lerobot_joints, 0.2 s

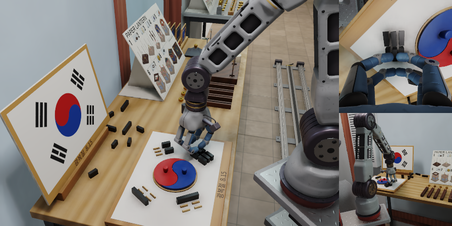R joints 43 7 135 0 38 -53, 577 -239 37, 0 0 -100, 98 18 0, 4, tips 18 -11 131, 18 9 131, -18 7 129, -18 -6 130. Torso joints 248. Base. Camera 1004 362 666, -41 -72 -57, -87 49 0
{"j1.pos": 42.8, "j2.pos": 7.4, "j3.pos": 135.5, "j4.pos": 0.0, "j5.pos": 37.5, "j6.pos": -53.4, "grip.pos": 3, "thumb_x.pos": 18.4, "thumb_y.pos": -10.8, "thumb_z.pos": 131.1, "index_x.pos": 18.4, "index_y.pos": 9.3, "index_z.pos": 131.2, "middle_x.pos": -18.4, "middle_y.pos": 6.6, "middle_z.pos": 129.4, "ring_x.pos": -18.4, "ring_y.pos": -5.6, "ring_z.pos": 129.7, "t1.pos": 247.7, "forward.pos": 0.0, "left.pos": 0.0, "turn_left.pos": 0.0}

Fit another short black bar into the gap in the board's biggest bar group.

{"j1.pos": 42.8, "j2.pos": 7.9, "j3.pos": 135.7, "j4.pos": 0.0, "j5.pos": 36.8, "j6.pos": -53.4, "grip.pos": 0, "thumb_x.pos": 18.4, "thumb_y.pos": -6.4, "thumb_z.pos": 128.8, "index_x.pos": 18.4, "index_y.pos": 2.7, "index_z.pos": 128.2, "middle_x.pos": -18.4, "middle_y.pos": 3.4, "middle_z.pos": 128.1, "ring_x.pos": -18.4, "ring_y.pos": -2.6, "ring_z.pos": 128.4, "t1.pos": 247.7, "forward.pos": -0.2, "left.pos": -0.2, "turn_left.pos": 0.0}
